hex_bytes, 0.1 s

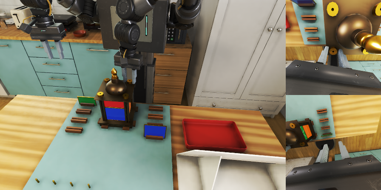R -348 303 626, 0 100 0, -100 0 2, 34. L -56 417 625, 0 100 0, -94 0 33, 32. Base. Camera 610, 0 63 78, 100 -1 0

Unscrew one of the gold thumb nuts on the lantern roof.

800800800800800800B03800800800800800800DDE800800800
